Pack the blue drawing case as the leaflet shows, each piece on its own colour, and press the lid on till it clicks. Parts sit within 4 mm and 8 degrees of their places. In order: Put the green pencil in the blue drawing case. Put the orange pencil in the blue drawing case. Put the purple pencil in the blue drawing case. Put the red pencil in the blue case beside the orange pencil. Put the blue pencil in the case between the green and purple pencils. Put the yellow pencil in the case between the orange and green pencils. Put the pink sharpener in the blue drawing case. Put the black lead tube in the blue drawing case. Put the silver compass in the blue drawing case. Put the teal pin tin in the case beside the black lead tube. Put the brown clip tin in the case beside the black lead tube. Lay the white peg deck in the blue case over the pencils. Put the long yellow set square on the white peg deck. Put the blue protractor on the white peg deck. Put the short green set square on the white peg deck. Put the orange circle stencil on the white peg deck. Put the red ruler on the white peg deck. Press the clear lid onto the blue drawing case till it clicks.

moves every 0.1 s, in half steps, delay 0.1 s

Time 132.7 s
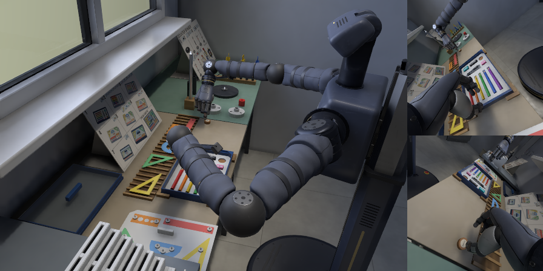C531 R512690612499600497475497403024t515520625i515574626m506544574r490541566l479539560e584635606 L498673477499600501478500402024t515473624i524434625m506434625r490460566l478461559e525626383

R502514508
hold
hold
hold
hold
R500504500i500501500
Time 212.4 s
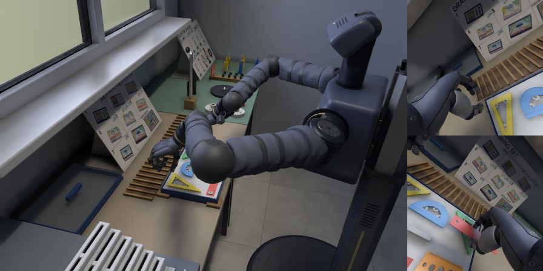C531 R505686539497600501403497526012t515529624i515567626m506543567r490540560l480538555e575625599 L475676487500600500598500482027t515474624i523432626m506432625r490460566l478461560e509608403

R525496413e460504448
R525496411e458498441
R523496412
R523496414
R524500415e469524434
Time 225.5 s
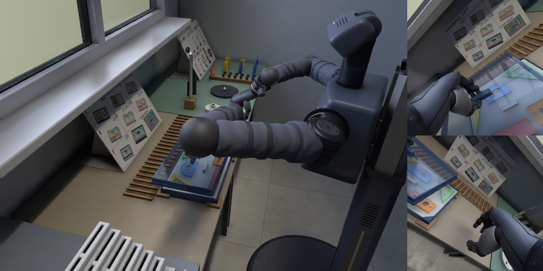C531 R543673572500600500403500523020t514523624i515572626m507543574r490540566l479539560e625631623 L500673505492600502597509476009t515466624i525443626m506442625r490459559l479461554e501605425

L515534535
L509530518
L503524505
L502512500
L500502500
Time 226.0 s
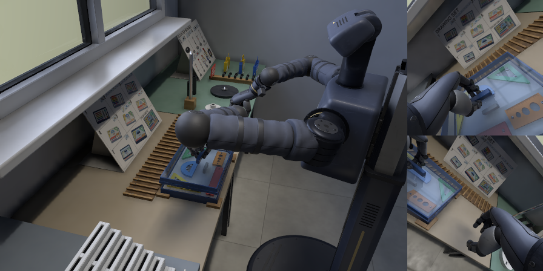C531 R543673572500600500403500523020t514523624i515572626m507543574r490540566l479539560e625631623 L504681514492600502597508475009t515466624i525443626m506442625r490459559l479461554e499609438

hold
hold
hold
L507504502501498504500
L512510505502496510500
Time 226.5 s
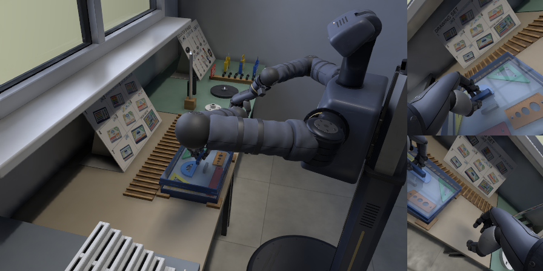C531 R543673572500600500403500523020t514523624i515572626m507543574r490540566l479539560e625631623 L504681514491600502597509476009t515466624i525443626m506442625r490459559l479461554e499610438

L507512504502496508500
L502512501
L500512500
L500510498e501500506
L497504497
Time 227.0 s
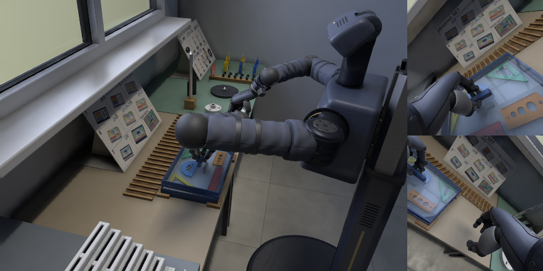C531 R543673572500600500403500523020t514523624i515572626m507543574r490540566l479539560e625631623 L505685515487599503597513478009t515466624i525443626m506442625r490459559l479461554e498612442

L493500496
L490502494
L490502494
L493502498500500498500
L496502499501500498500
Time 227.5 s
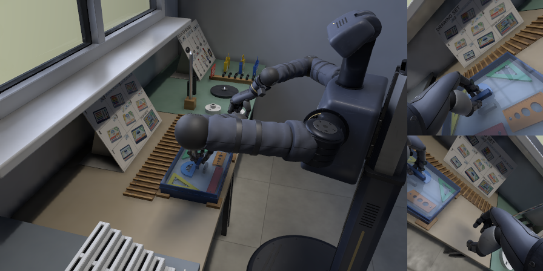C531 R543673572500600500403500523020t514523624i515572626m507543574r490540566l479539560e625632623 L504686514488599503597513478009t515466624i525443626m506442625r490459559l479461554e498612440

L498504499501500498500
R498500499 L500504498501500498500
L500504500
L502504500500500498500
hold
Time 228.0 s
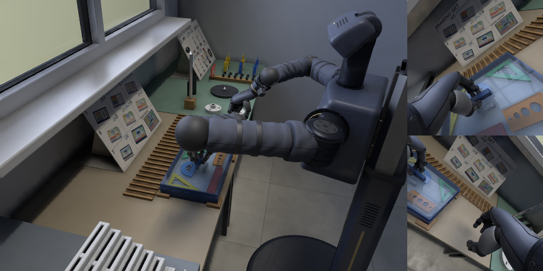C531 R543673572500600500403500523020t514523624i515572626m507543574r490540566l479539560e625632623 L504686514490599504597511478009t515466624i525443626m506442625r490459559l479461554e498613439

hold
R502500500 L502504501
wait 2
L500504500
hold
L500508500
L500514500
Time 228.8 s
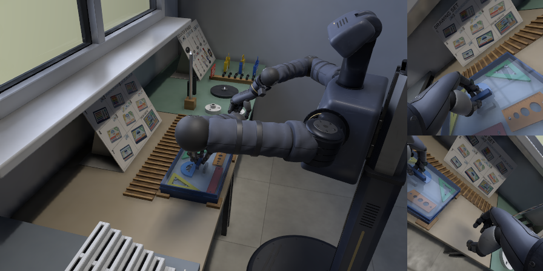C531 R543673572500600500403500523020t514523624i515572626m507543574r490540566l479539560e625632623 L504687514490599504597510478009t515466624i525443626m506442625r490459559l479461554e498613439

L500518500l500501500
L500524500
L500530498i498509497
L500532498
L500534500
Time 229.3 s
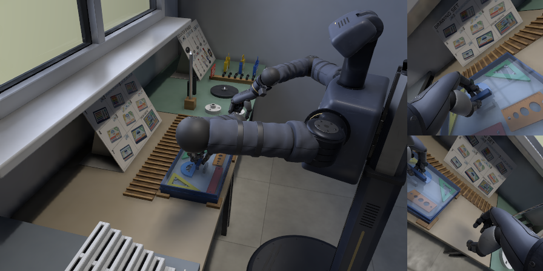C531 R544673571499600500403499523020t514523624i515572626m507543574r490540566l479539560e625632623 L504687514490599505597511478009t514465624i525442626m506441625r490459558l479462554e498614439

L498536500t502488497
hold
L498536499
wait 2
L498528499
L498520499
L500512500e501500510
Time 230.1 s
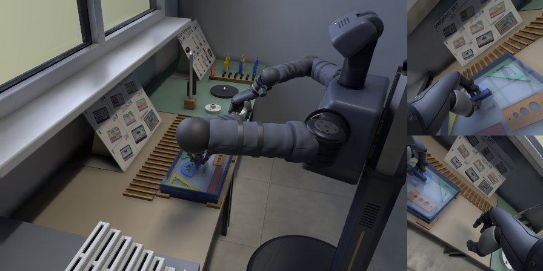C531 R544673572499600500403500523020t514523624i515572626m507543574r490540566l479539560e625632623 L504687514491599505597510478009t514466624i525442626m506442625r490459558l479462554e498614438

L500502500e500494506
R498500500 L501494498e500492502
L501488498t501489497
L502486500
R500500498500498500500 Lt501487496i498508497
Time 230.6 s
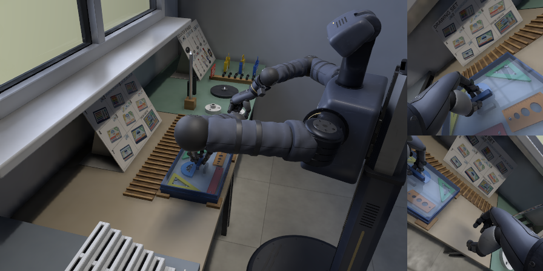C531 R543673572500600500403500524020t514523624i515572626m507543574r490540566l479539560e625632623 L504686514491600504597509478010t515468625i525444626m506443624r490459558l479462554e498612439

Li498507498m500507497
R502500500
hold
hold
L500496500
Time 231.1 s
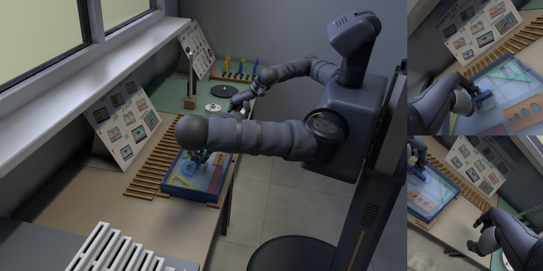C531 R543673572500600500403500523020t514523624i515572626m507543574r490540566l479539560e625632623 L504686514491599504597510478010t514468625i524444626m506443625r490459558l479462554e498612439

L500498500
L502500500
R502500501 L502500500
hold
hold
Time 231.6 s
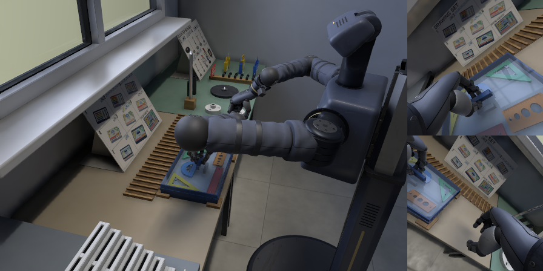C531 R543673572500600500403500523020t514523624i515572626m507543574r490540566l479539560e625631623 L504686514491599504597510478010t514468625i524444626m506443625r490459558l479462554e498612439

hold
L502498500t501493498i499503499m500503498
Lt500499500i500499500m500500501
Lt500501500i500498500m500498500
Lt500503500i500497500m500497500
Lt500504500i500497500m500496499
Lt500507500i500490500m500493500r500500502l500500501
Lt501512499i500484499m500486500r500500503l500500502
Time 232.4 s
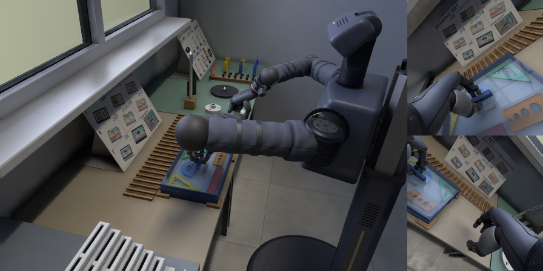C531 R543673572500600500403500523020t514523624i515572626m507543574r490540566l479539560e625631623 L504686514491599504597510478016t514471625i524441626m506440625r490459558l479462554e498612439

Lt501508499i500487499r500500504l500499504
Lr500500502
Lr500500502
Lr500500502
Ll500499501
Lr500500502
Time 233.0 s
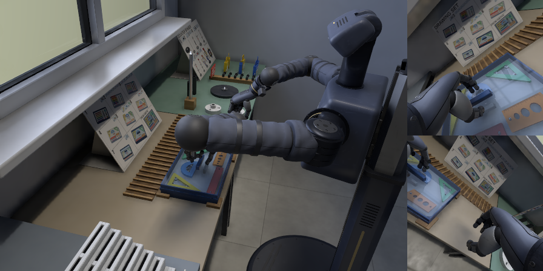C531 R543673572500600500403500523020t514523624i515572626m507543574r490540566l479539560e625632623 L504686514491599504597510478041t515481624i524425625m506426625r490459563l479461558e498612439

Lr500500502
L500496500
L500488500l501500501
L499472496
L497452488
L493438471e510462452
